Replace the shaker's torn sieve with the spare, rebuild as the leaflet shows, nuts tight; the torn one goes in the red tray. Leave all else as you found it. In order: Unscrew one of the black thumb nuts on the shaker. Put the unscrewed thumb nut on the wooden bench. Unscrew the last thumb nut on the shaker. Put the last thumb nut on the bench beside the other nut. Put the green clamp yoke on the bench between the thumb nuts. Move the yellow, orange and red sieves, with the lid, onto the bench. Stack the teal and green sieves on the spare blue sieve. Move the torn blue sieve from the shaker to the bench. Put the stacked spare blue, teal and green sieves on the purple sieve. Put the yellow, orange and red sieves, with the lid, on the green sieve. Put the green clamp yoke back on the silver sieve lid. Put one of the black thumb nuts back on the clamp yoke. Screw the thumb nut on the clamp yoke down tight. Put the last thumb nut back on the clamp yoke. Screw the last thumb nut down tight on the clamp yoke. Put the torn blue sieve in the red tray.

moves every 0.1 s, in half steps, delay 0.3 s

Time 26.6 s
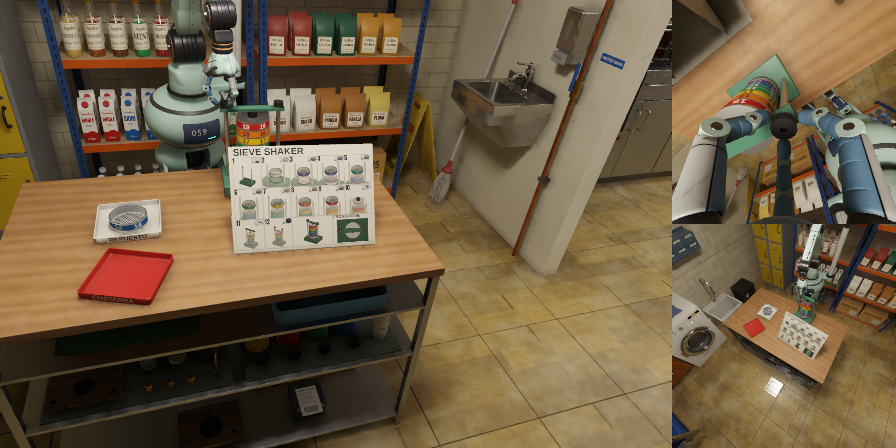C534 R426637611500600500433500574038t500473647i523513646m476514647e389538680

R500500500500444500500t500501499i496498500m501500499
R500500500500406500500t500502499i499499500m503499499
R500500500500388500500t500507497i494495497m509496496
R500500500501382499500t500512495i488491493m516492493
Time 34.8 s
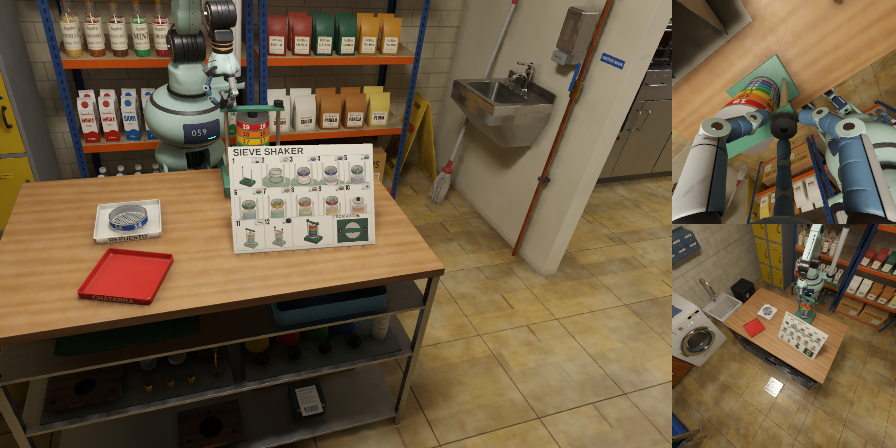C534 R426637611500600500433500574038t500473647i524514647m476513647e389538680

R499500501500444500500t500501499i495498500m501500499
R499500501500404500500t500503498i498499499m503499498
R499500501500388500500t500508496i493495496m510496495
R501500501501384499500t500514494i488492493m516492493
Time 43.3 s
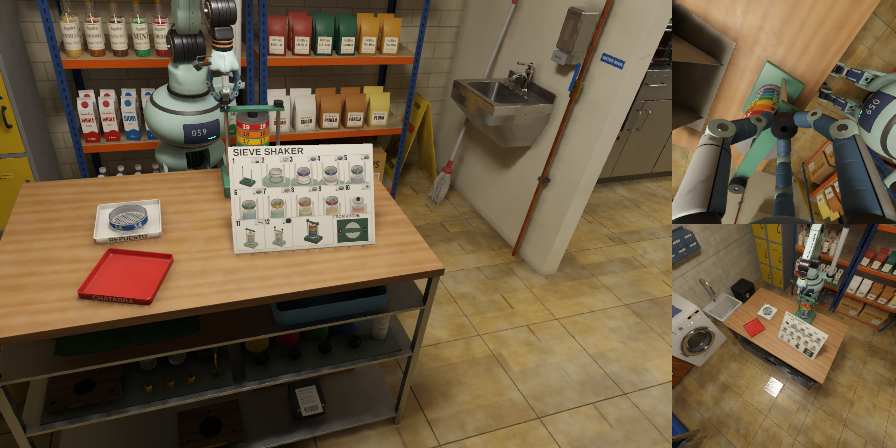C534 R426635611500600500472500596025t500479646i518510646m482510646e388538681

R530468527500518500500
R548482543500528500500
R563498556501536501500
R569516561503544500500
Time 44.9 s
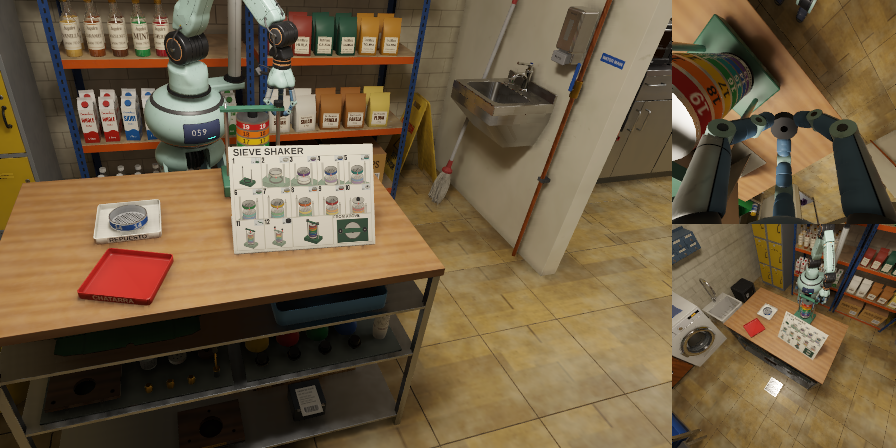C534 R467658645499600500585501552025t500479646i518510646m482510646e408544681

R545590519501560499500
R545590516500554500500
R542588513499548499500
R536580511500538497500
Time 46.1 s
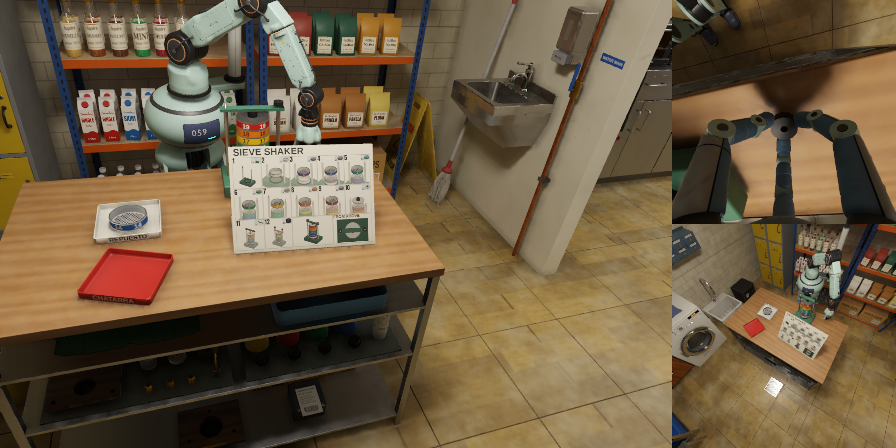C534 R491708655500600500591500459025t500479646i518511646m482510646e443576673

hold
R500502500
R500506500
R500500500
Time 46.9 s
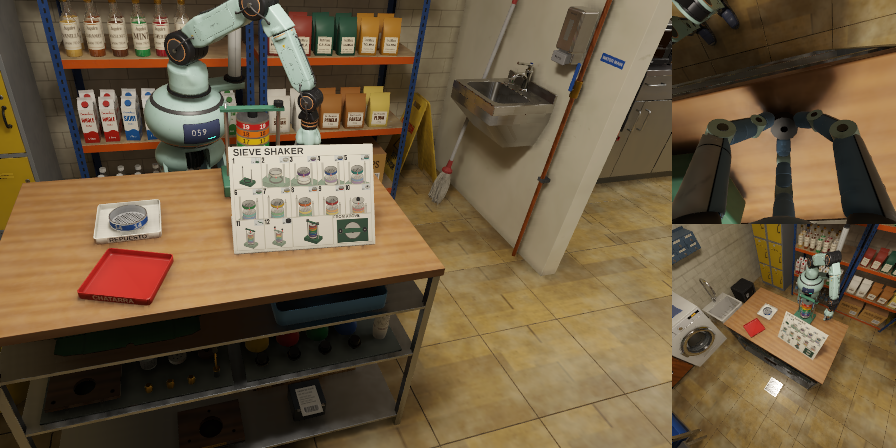C534 R491710655500600500591500459025t500479646i518511646m482510646e444577672

Ri485491492
Rt500510495i487491493m514492493
Rt500505498i494496497m506496497
Rt500499500i500501500m499500500
Rt500498500i502502500m498501500
Rt500496500i503502500m496502500
Rt500491500i507504500m492505500
Rt500493500
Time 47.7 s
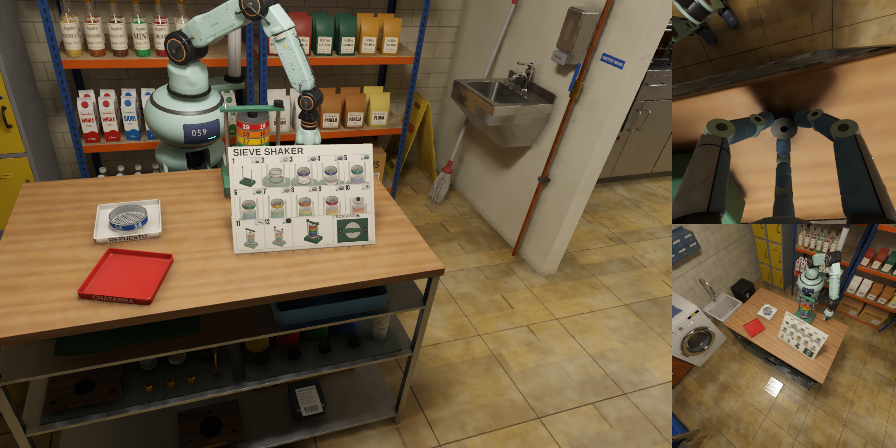C534 R491710655500600500591500459028t500478646i519511646m481510646e444577672

hold
Rm499501500
hold
R500498500
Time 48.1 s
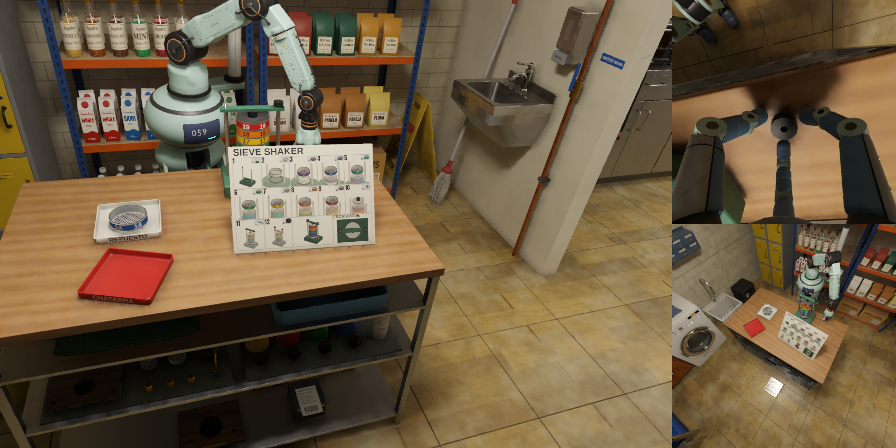C534 R491710655500600500591500459044t500470646i525515646m474515647e444577672

R500484500
R500464500500502500500
R498442496500518500500
R494424492500540500500
R491412486500562500500
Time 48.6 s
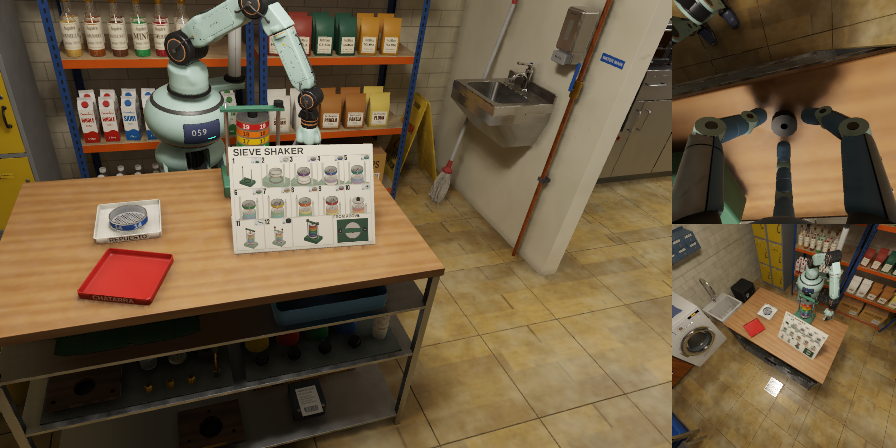C534 R491708655500600500591500459045t500469646i527516646m473515647e444576673

R488406481501578501500
R487408478501586501500
R487414478499586501500
R489418479499590501500
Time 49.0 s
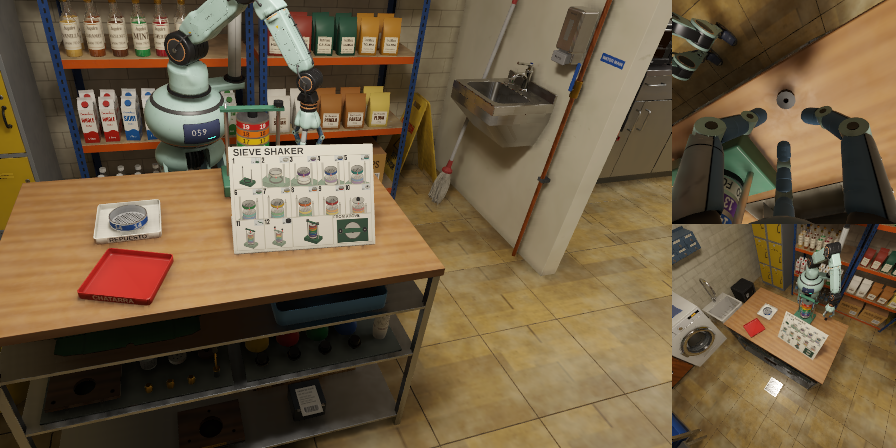C534 R489690652501600500571499429045t500469646i527516646m473515647e436566675

R489422479500590500500
R489426479501590501500
R488428481500588503500
R488430481499588501500
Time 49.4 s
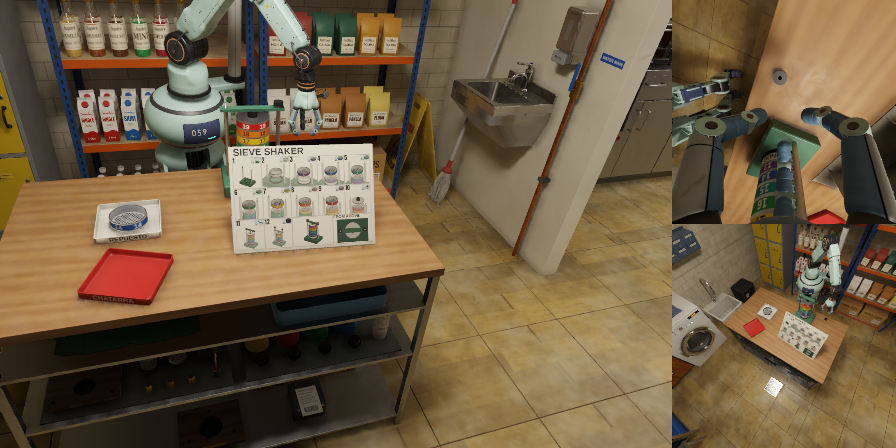C534 R486671648501600500511500401045t500469646i527516646m473515647e426556677

R486430480499590501500
R483430477500588500500
R484428475500590500500
R482428473500588503500
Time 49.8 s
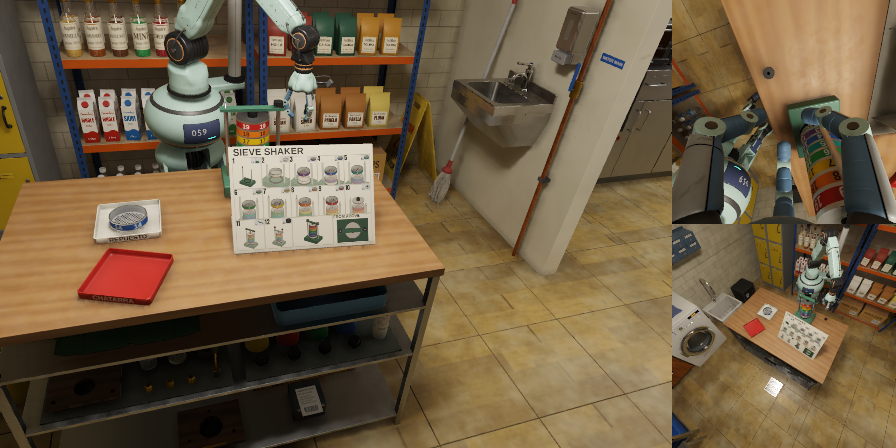C534 R483655643500600500446500416045t500469646i527516646m473515647e418550679

R481428470500588503500
R477432466500584500500
R469436459500580500500
R465454455499568501500
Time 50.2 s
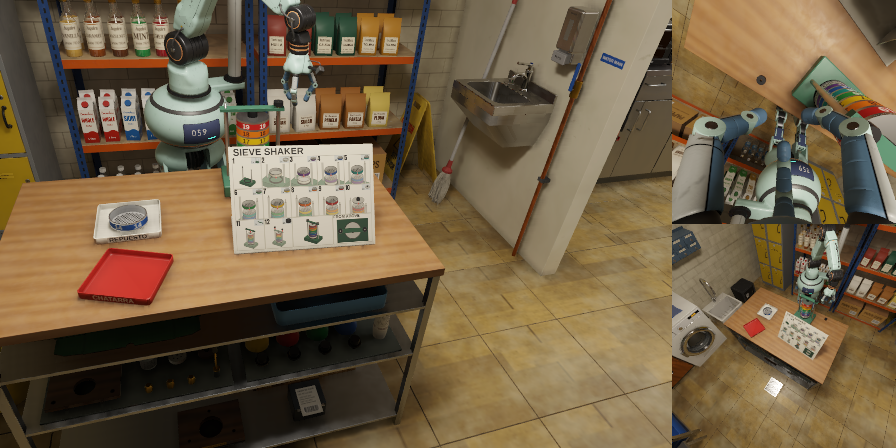C534 R479639638500600500405500469045t500469646i527516646m473515647e411546680

R465478455499554501500
R466500457499544501500
R470516462500534500500
R477528474500524500500
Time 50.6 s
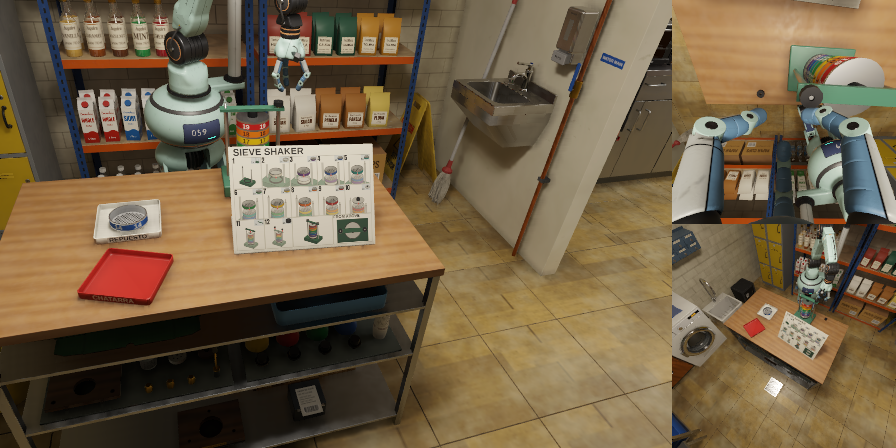C534 R472627629500600500403500525045t500469646i527516646m473515647e406543680

R489538488499512501500
R496540496499506501500
R500536500
R500524500
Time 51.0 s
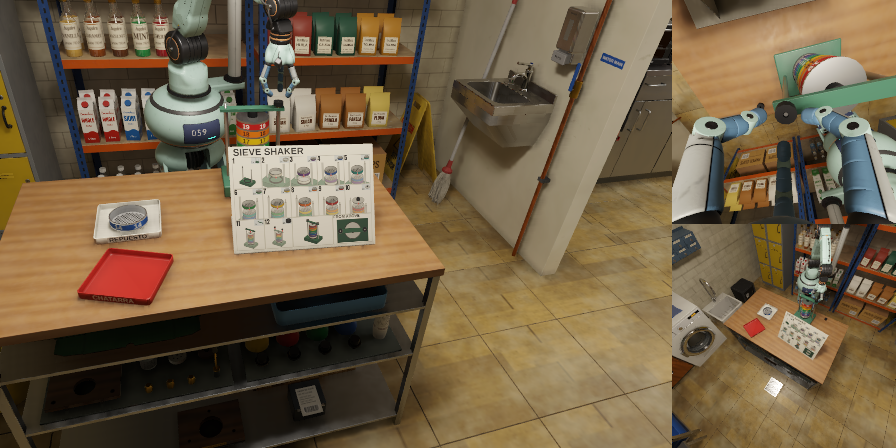C534 R466631622501600500412500547045t500469646i527516646m473515647e404544677

hold
hold
R500500503
R499500504
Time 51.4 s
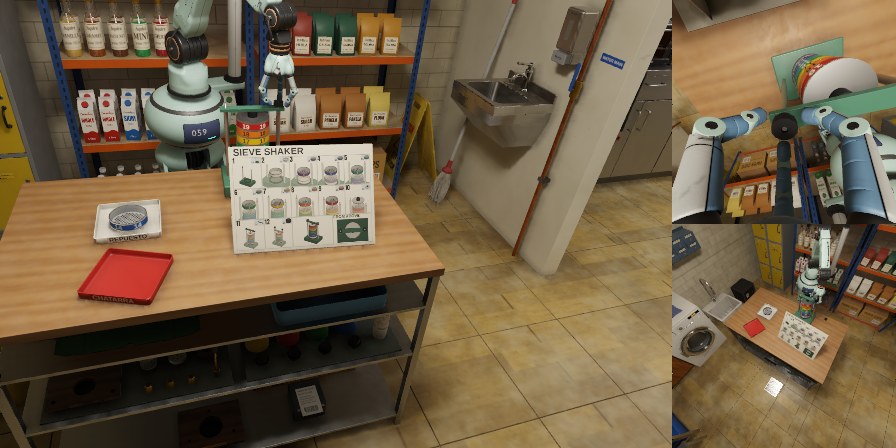C534 R466638621500600500413500549045t500469646i527516646m473515647e406545675

hold
hold
hold
Rt500504500i496498500m504498500
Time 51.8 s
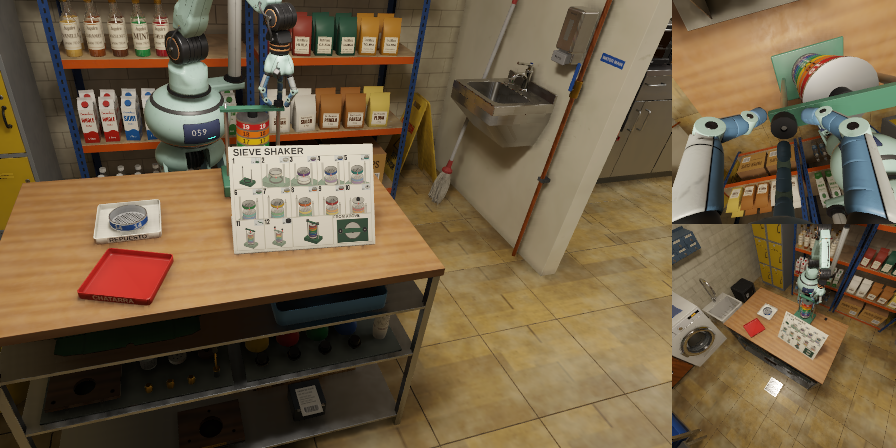C534 R466638622500600500413500548045t500469646i527516646m473515647e406545676

hold
Ri496498500m504498500
Rt500504500i496498500m504498500
Ri496498500m504498500
Rt500504500i496498500m504498500
Rt500504500i496497500m504497500
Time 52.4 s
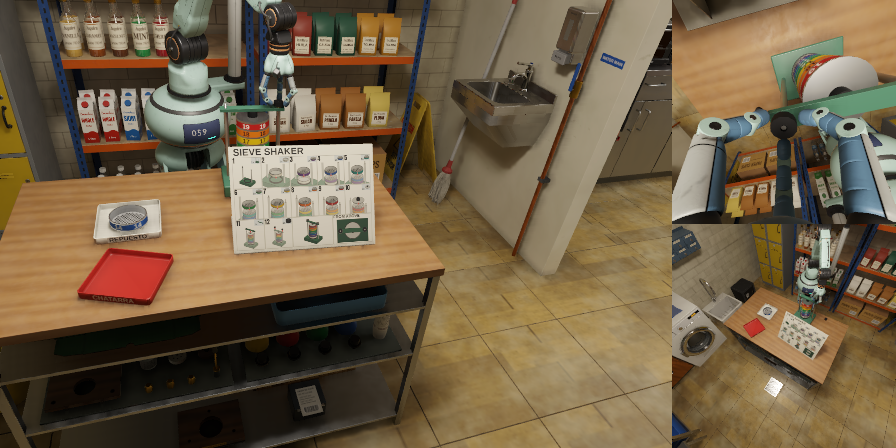C534 R466638622500600500412500548038t500473646i523514646m477513647e405545676

Ri496497500m504497500
Rt500499500i499499500m501499500
Rt500505498i493495496m508496496
Rt500511495i486492492m515492492
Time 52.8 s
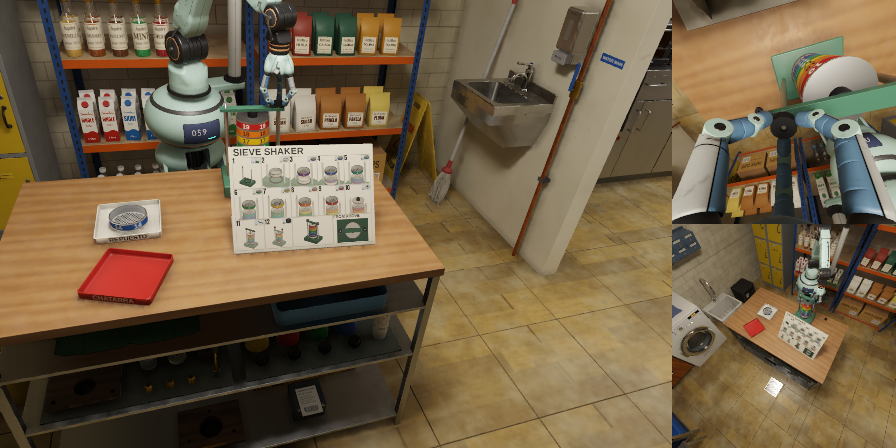C534 R466638622500600500412500548028t500477646i519511647m481511647e405545676

Rt500515493i481489489m519489489
R501500501500484500500i482490490m518490490
R501500501500458500500
R500498500500432500500
R500498500501406499500i483489490
R501498501501392499500
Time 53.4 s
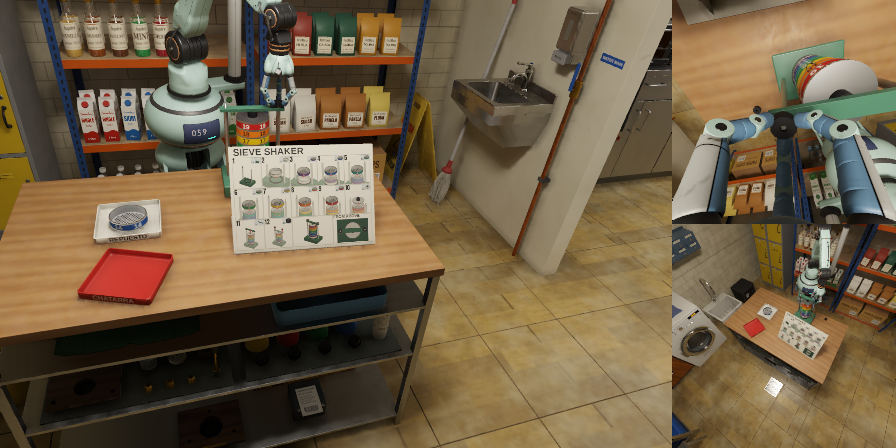C534 R466638622500600500408500540025t500479645i518511646m483510646e405545676

R501498501500390500500
R501498501500388500500
R501498501501386499500
R501498501501388499500
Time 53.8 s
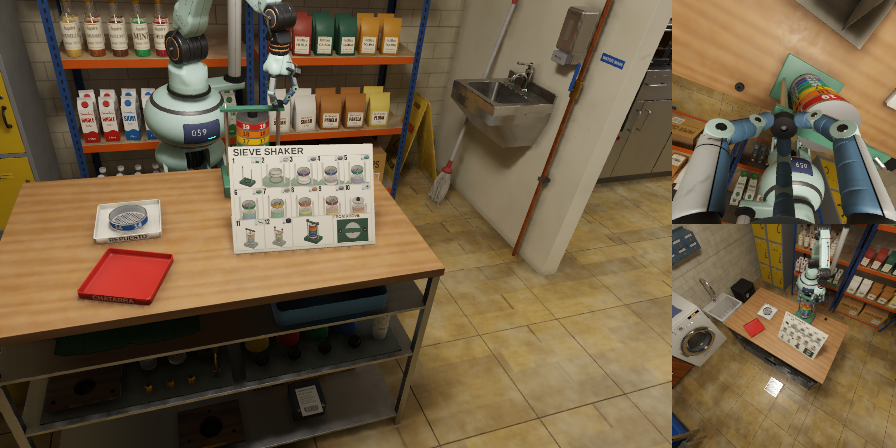C534 R466638622500600500405500469025t500479645i518511646m483510646e405545676

R501498501500388500500
R501498501500388500500
R500498503501386499500
R500498503501388499500
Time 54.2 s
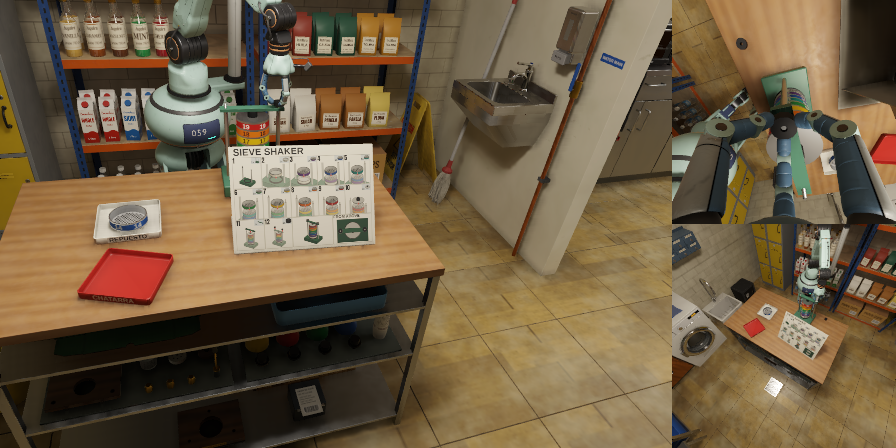C534 R466638622500600500462500408025t500479645i518511646m483510646e405545676

R500498503500388500500
R500498503500386500500
R500498503501388501500
R500498503501388501500
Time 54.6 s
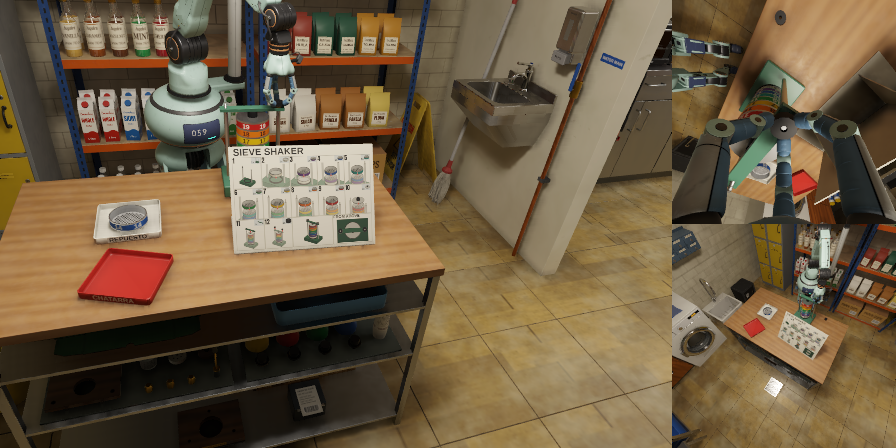C534 R466638622500600500545500411025t500479645i517511646m482510646e405545676

R500498503501388499500
R499498501501386499500
R499498501500390500500
R499498501500388500500t500513495i484488491m519491490
